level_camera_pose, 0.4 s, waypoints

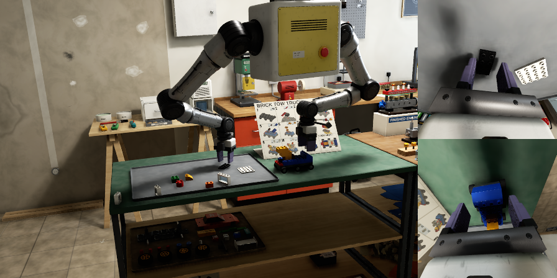R 421 514 1695, -1 100 0, 22 0 -98, 77. L 47 574 1749, 0 100 0, 86 0 -51, 43. Camera 1436, -1 26 97, 100 6 0
R605629674499600500522500402077 L512644687500600500586500449043

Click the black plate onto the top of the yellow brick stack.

L511645688500600500585500447043
